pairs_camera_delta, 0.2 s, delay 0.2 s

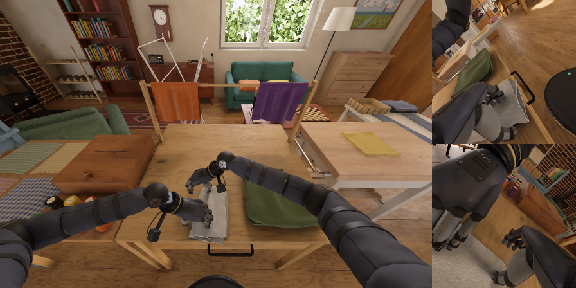R -72 216 655, -3 75 66, -100 -3 -1, 58, tips 15 10 124, 21 83 125, 4 84 125, -13 84 122, -28 86 109. L -72 308 550, 3 75 66, -100 2 2, 58, tips 15 -10 124, 21 -83 126, 4 -83 125, -13 -84 122, -28 -86 109. Base. Head 0 41. Camera 1439, 0 -75 -66

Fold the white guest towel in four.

R: position x=+10 y=-5 z=-6 rotation rx=+0.0 ry=+0.8 rz=+0.6 grip=-9 thumb thumb_x=+1 thumb_y=+10 thumb_z=+0 index index_x=+0 index_y=-5 index_z=+0 middle middle_x=+0 middle_y=-1 middle_z=+0 ring ring_x=+0 ring_y=-6 ring_z=+0 little little_x=+0 little_y=-6 little_z=+0 | L: position x=+6 y=-3 z=-2 rotation rx=+0.0 ry=+1.1 rz=+0.9 grip=-9 thumb thumb_x=+0 thumb_y=-5 thumb_z=+0 index index_x=+0 index_y=+3 index_z=+0 middle middle_x=+0 middle_y=+2 middle_z=+0 ring ring_x=+0 ring_y=+3 ring_z=+0 little little_x=+0 little_y=+3 little_z=+0 | base forward=+0 left=+0 turn_left=+0.0
